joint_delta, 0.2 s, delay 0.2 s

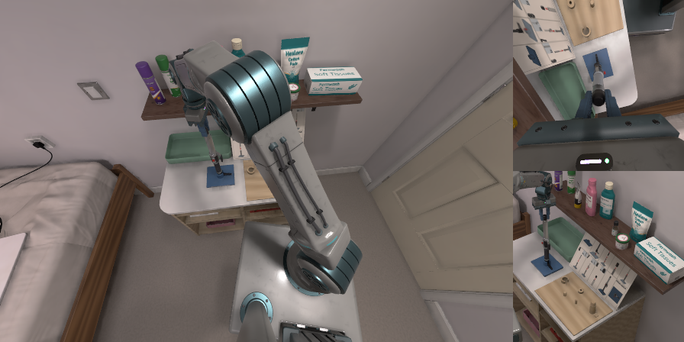R joints -56 34 -15 81 9 66 128, 459 415 1049, 0 0 -100, -100 -2 0, 23. Torso joints 537. Camera -7 159 1534, 53 6 -84, 12 -99 0

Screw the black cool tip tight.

R501501500499500500500517
